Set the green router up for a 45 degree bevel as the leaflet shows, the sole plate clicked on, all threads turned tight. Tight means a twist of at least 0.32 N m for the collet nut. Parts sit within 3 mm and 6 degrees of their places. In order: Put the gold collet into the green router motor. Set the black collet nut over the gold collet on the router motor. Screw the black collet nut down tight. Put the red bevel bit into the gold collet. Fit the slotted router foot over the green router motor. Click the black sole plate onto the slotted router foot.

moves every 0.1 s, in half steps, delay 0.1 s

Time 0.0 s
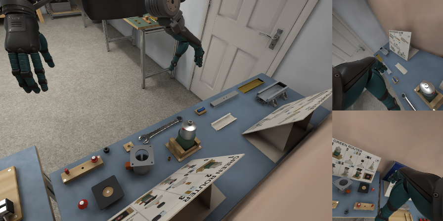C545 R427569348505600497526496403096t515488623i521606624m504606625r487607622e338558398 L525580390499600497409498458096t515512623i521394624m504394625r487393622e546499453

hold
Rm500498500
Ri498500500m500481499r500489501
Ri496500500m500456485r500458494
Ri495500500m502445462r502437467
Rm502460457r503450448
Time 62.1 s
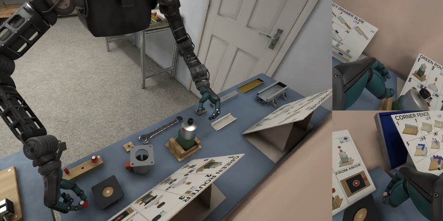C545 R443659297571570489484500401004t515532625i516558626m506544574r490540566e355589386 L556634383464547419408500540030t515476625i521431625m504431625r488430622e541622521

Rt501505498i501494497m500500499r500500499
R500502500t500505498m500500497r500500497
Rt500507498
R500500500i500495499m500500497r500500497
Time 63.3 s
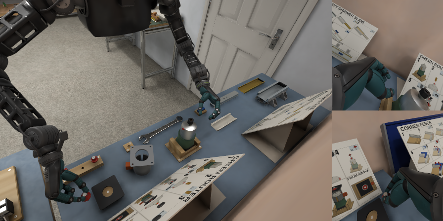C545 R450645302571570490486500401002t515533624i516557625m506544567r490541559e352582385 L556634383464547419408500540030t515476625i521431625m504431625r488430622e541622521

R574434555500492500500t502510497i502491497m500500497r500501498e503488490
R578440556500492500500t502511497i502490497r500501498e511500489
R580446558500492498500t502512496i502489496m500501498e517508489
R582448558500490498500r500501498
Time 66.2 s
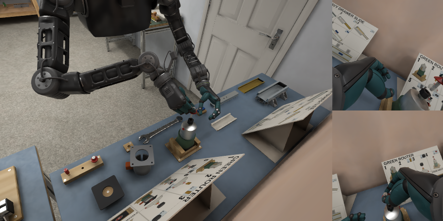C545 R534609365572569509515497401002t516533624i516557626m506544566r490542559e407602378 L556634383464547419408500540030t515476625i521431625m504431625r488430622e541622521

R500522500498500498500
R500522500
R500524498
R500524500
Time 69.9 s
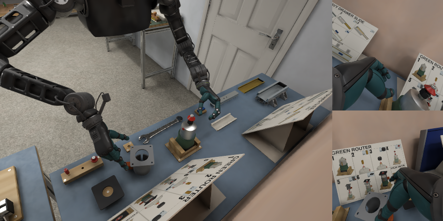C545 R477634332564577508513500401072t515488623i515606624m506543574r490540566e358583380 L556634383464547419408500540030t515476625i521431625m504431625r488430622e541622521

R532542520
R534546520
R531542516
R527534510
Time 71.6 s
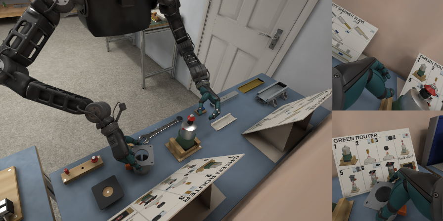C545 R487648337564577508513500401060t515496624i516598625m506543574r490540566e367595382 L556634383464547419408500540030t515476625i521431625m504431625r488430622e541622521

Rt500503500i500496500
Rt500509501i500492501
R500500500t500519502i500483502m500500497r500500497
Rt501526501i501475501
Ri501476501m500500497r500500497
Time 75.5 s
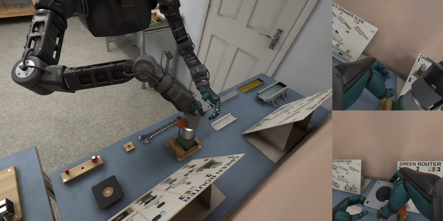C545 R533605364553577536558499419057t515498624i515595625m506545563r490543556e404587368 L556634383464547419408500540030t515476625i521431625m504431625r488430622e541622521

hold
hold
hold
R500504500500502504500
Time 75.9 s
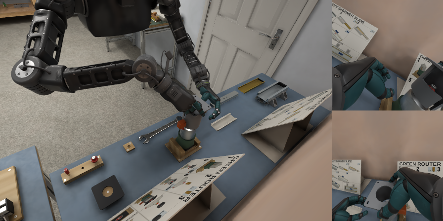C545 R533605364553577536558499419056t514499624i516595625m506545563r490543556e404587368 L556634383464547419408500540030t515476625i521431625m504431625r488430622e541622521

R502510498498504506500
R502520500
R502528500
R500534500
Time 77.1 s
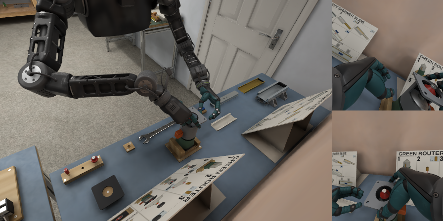C545 R534622364551578535557500418056t515499625i516596625m506545563r490543556e404594372 L556634383464547419408500540030t515476625i521431625m504431625r488430622e541622521

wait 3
Rt501513501i500487501
Rt500499500i500499500
R500498500t500498500i500502500
Rt500496500i500504500
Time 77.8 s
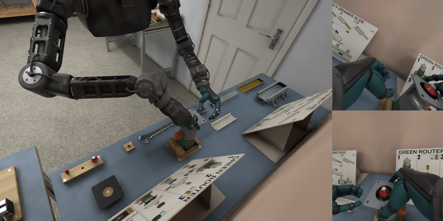C545 R533623364551578535557500418059t515497624i515597625m506545563r490543556e404594372 L556634383464547419408500540030t515476625i521431625m504431625r488430622e541622521

Rt500491499i500509499m500499503r500499502
R498496498m500499507r500498506
R494482494m500498507r500497507
R485466491500502500500m500500506r500498506
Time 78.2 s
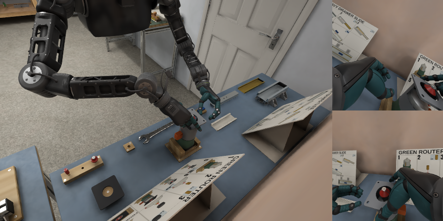C545 R533622364551578535557500418071t515488623i515605624m506544568r490541560e403593372 L556634383464547419408500540030t515476625i521431625m504431625r488430622e541622521

R469460482500510500500i500501500m500500505r500500504e471480488
R446466474500520500500r500500503
R423486463500528502500
R409508458500534502500
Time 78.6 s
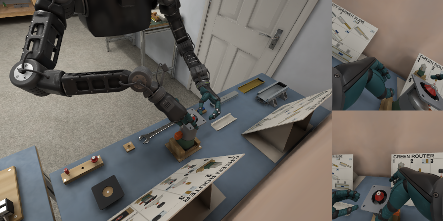C545 R525615359555578530548499412072t515488623i515606624m506543574r490540565e394591370 L556634383464547419408500540030t515476625i521431625m504431625r488430622e541622521

R409522458500538502500
R417524462500540500500
R427524465500540500500e451502516
R434524469500540502500e463502513
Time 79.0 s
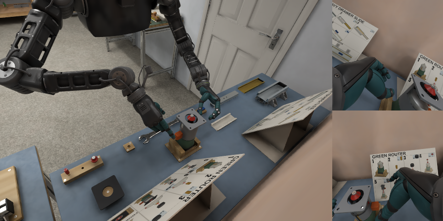C545 R508619350560579514523500403072t515488623i515606624m506543574r490540566e381592374 L556634383464547419409500540030t515476625i521431625m504431625r488430622e541622521

R438524470500540502500e471504514
R440526470500542502500e475510516
R440526472500542502500e481510513
R442526472500540502500e485510513
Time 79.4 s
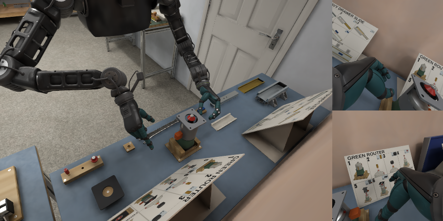C545 R495624343561579497494500400072t515488623i515606624m506543574r490540566e375593377 L556634383464547419408500540030t515476625i521431625m504431625r488430622e541622521

R442528472500540502500e487510513
R440530470500540502500e487508513
R438532468500540502500e489510511
R438532468500540502500e491510511
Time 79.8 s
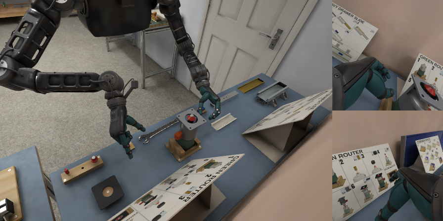C545 R482630337557580480466500406072t515488623i515606624m506543574r490540566e372595379 L556634383464547419408500540030t515476625i521431625m504431625r488430622e541622521

R438534468502542502500e495512510
R439534466502542500500e497510510
R439536466500540500500
R435540465500540502500
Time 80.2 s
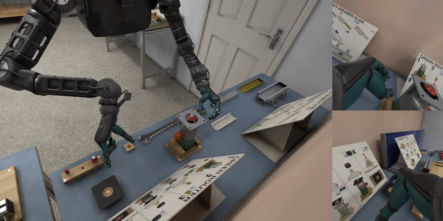C545 R469637329548580465441501420072t515488623i515606624m506543574r490540566e371597382 L556634383464547419408500540030t515476625i521431625m504431625r488430622e541622521

R431546459500538502500
R430550453500536502500
R445548458500526502500
R466540468500518500500e504504502
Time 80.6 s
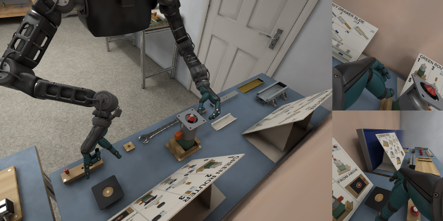C545 R454646320537581454422500438072t515488623i515606624m506543574r490540566e371599384 L556634383464547419408500540030t515476625i521431625m504431625r488430622e541622521

R487524483500508500500
hold
R500500500
hold
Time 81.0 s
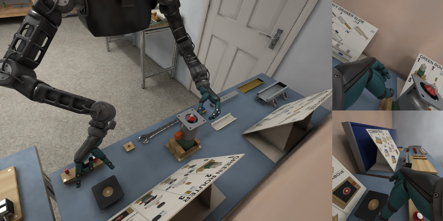C545 R452650317534581452419500442072t515488623i515606624m506543574r490540566e371600384 L556634383464547419408500540030t515476625i521431625m504431625r488430622e541622521

hold
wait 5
R512514493
R521530488
R531542484
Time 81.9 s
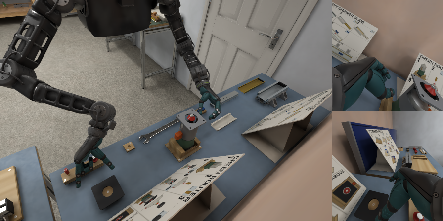C545 R453652316534581452419500442072t515488623i515606624m506543574r490540566e374601384 L556634383464547419408500540030t515476625i521431625m504431625r488430622e541622521

R533546482
R527542482500500502500
R519534483
R513528487
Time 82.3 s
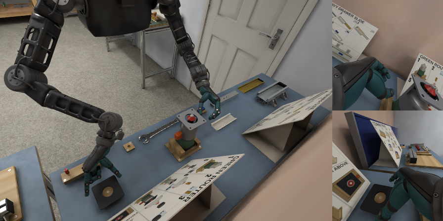C545 R459661313534581452419499442072t515488623i515606624m506543574r490540566e382605384 L556634383464547419408500540030t515476625i521431625m504431625r488430622e541622521

R509522489
R506512494
hold
hold
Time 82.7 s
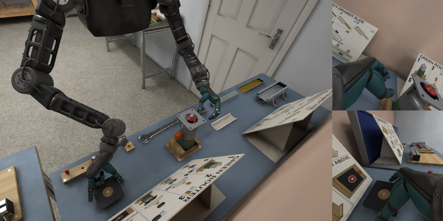C545 R460664311533581452419499442072t515488623i515606624m506543574r490540566e384606385 L556634383464547419408500540030t515476625i521431625m504431625r488430622e541622521

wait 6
R500500498500500498500t500508502i499492502
Rt500510502i499490502
Rt500508501i500491501
Rt500503500i500497500
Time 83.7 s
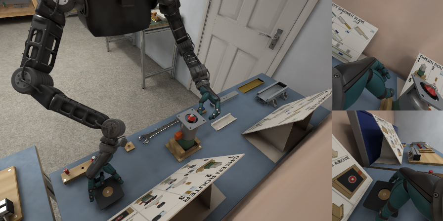C545 R460664310534581452419500442061t515495625i515598625m506543574r490540566e384606385 L556634383464547419408500540030t515476625i521431625m504431625r488430622e541622521

Rt500504501i500496501
Rt500509502i500492502m500500497r500500498
Rt501512502i501488502r500500497
Rm500500497r500500497
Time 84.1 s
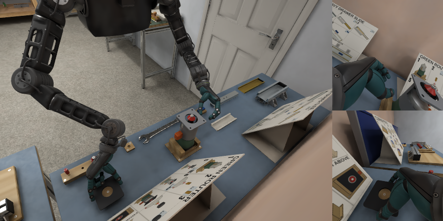C545 R460664310534581452419500442060t515496625i515597625m506544572r490540565e384606385 L556634383464547419408500540030t515476625i521431625m504431625r488430622e541622521

Rt500512502i500488502m500500497r500500497
Rm500500497r500500497
Rm500500497r500500497
R500492500
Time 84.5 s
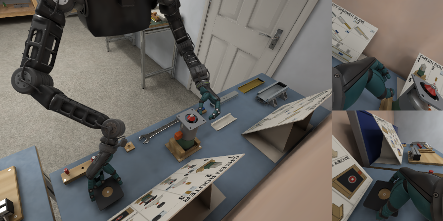C545 R460664310534581452419500442059t515496625i515597626m506544568r490540560e384606385 L556634383464547419408500540030t515476625i521431625m504431625r488430622e541622521

R502480502m500500497r500501497
R513464509500494500500e491486489
R525450518500488500500m500500497
R542434531500478500500m500501498r500501499
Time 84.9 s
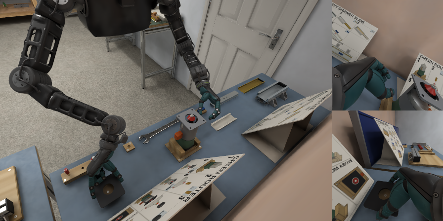C545 R463658312536581454421500439059t515496625i514597626m506544565r490541557e383604383 L556634383464547419408500540030t515476625i521431625m504431625r488430622e541622521

R557428542500468500500
R561426544500462500500
R561432544500460500500m500501499r499501499e489478485
R559436542500460500500e491476483
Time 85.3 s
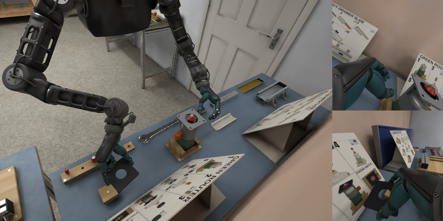C545 R475643322546581464438500421060t515496625i514597626m506545563r490542557e380601381 L556634383464547419408500540030t515476625i521431625m504431625r488430622e541622521

R559440542500460500500e495478484
R557444542500460498500e497480486
R557446540500458498500
R553450538500458500500
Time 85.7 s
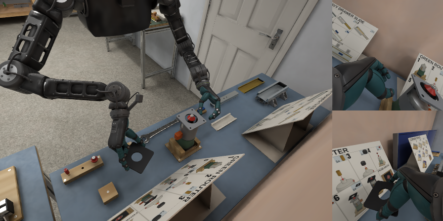C545 R487632331555581478464500407060t515496625i514597626m506545563r489543556e380597378 L556634383464547419408500540030t515476625i521431625m504431625r488430622e541622521

R553452536500458500500
R553454536500460500500
R555454536500460500500
R557454538502460498500
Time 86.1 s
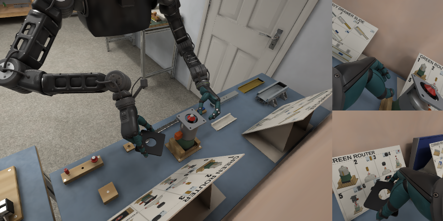C545 R498622339558581495492500400060t515496625i514597626m506545563r489543556e382594375 L556634383464547419408500540030t515476625i521431625m504431625r488430622e541622521

R559454540502460498500e521482482
R561454542500460500500e529480480
R565456545500458500500e537482481
R570458547500458500500e545486483
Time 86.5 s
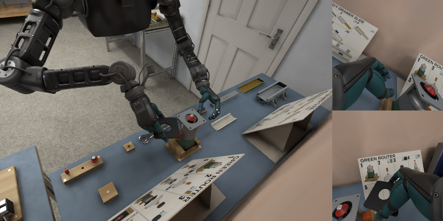C545 R511613348557581512521500402060t515496625i514597626m506545563r489543556e388590371 L556634383464547419408500540030t515476625i521431625m504431625r488430622e541622521

R572462549500460500500e551490486
R576472555500462500500e561492490
R580486556500464498500e566496493
R568518547500470498500
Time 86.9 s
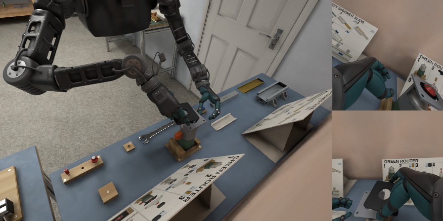C545 R527607360552581527547500412060t515496625i514597626m506545563r489543556e400588369 L556634383464547419408500540030t515476625i521431625m504431625r488430622e541622521

R546548533500478500500
R521558517500488500500
R506548506
R500526500
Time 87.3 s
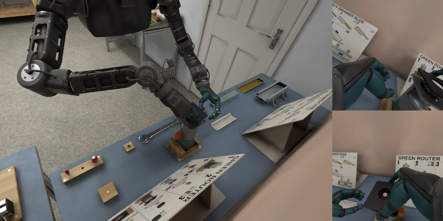C545 R533617365549581533556500417060t515496625i514597626m506545563r489543556e405592371 L556634383464547419408500540030t515476625i521431625m504431625r488430622e541622521

R500510498
hold
hold
R502500498504500498500
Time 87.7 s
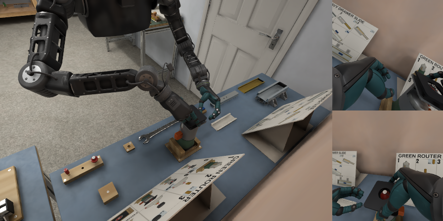C545 R533618364549581533556500417060t515496625i514597626m506545563r489543556e404593371 L556634383464547419408500540030t515476625i521431625m504431625r488430622e541622521

R504500494508498493500
R504502494
hold
hold
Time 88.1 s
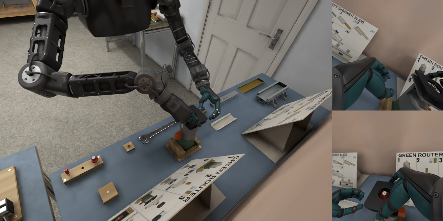C545 R533618364551578536557501418060t515496625i514597626m506545563r489543556e404593371 L556634383464547419408500540030t515476625i521431625m504431625r488430622e541622521

hold
R502502502
R504506504
R502510502
R500512500
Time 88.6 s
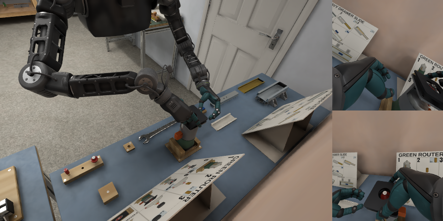C545 R534619364551578536557501418060t515496625i514597626m506545563r489543556e405594372 L556634383464547419408500540030t515476625i521431625m504431625r488430622e541622521

R500510500
R500508500
R500506500
R500504500
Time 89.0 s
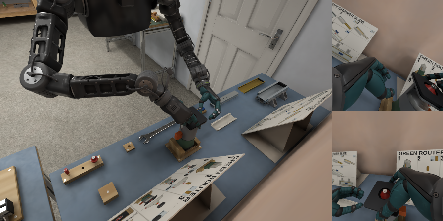C545 R534621364551578536557501418060t515496625i514597626m506545563r489543556e404594372 L556634383464547419408500540030t515476625i521431625m504431625r488430622e541622521

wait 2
Rt500506501i501494501
R500498502t501500500i500500501
Rt500498500i500502500
Rt500497500i500502500
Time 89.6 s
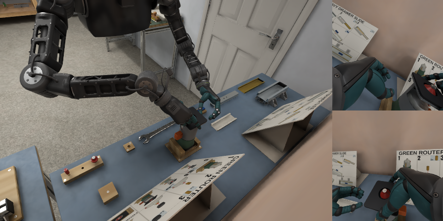C545 R534621364551578536557501418063t515495625i514600625m506545563r489543556e404594372 L556634383464547419408500540030t515476625i521431625m504431625r488430622e541622521

Ri500501500
R502498500498502502500
R502490502493502509500
R506482504487500517500
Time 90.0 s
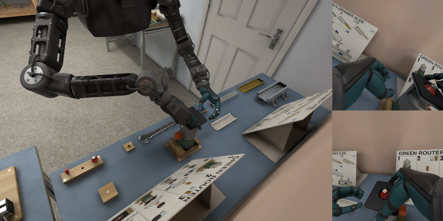C545 R534620364550580534556501417065t515493624i514601625m506545563r489543556e405594372 L556634383464547419408500540030t515476625i521431625m504431625r488430622e541622521

R506476504485498521500t500499500i500501500m500499505r500499504
R506478502485500519500t500498500m500499506r500499505
R504486502491500513500i501502500m500500506r501499505
Rm500500506r501499505
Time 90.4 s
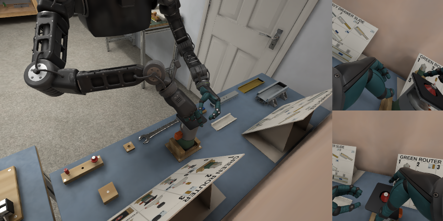C545 R535616365539588526556500417066t515492624i515601625m506544568r490542561e411590370 L556634383464547419408500540030t515476625i521431625m504431625r488430622e541622521

Rm500499505r500499505
Rm500499504r500499504
Rt501507501i500493501
Rt501514501i500485501
